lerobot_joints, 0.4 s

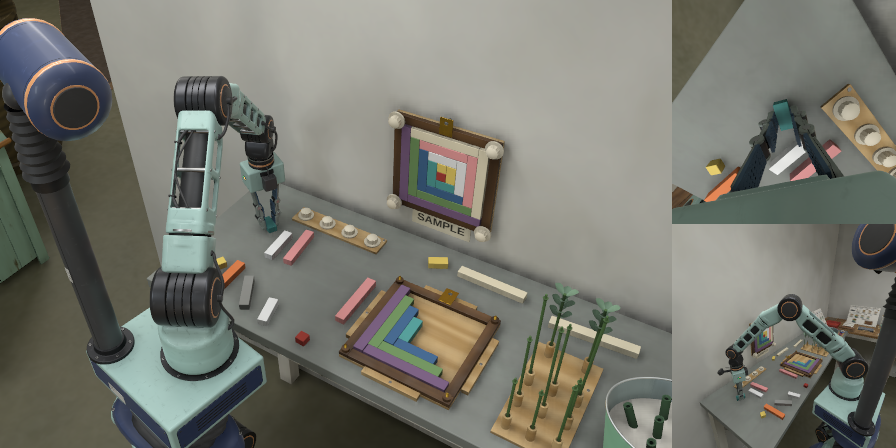R joints -38 44 -5 92 5 44 -40, 476 309 29, 1 0 -100, 95 -32 1, 22. Torso joints 379. Base. Camera -401 -804 1205, 54 53 -65, 68 -73 -3
{"j1.pos": -38.3, "j2.pos": 44.3, "j3.pos": -5.0, "j4.pos": 92.2, "j5.pos": 4.8, "j6.pos": 43.5, "j7.pos": -40.2, "grip.pos": 16, "t1.pos": 379.3, "forward.pos": 0.0, "left.pos": 0.0, "turn_left.pos": 0.0}

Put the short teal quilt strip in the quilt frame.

{"j1.pos": -38.4, "j2.pos": 39.6, "j3.pos": -5.1, "j4.pos": 91.6, "j5.pos": 4.1, "j6.pos": 48.8, "j7.pos": -39.6, "grip.pos": 10, "t1.pos": 379.3, "forward.pos": 0.0, "left.pos": -0.2, "turn_left.pos": 0.0}
